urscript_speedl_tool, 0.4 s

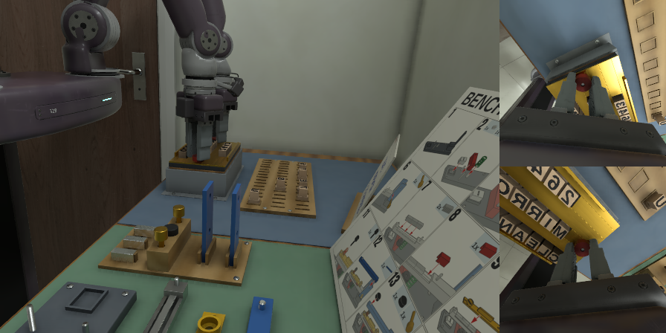R -98 203 723, -1 100 -2, 72 -1 -69, 23. L -75 207 897, 0 100 -1, 73 0 -69, 24. Base. Camera 292, 2 30 95, 100 -5 0

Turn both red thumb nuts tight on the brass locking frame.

speedl(in_tool([0.000, 0.000, 0.000, 0.00, 0.01, 0.01]), a=5) # right
rq_move(151) # right
speedl(in_tool([0.000, 0.000, 0.000, 0.00, -0.01, 0.01]), a=5) # left
rq_move(150) # left
set_base([0.000, 0.000, 0.000])
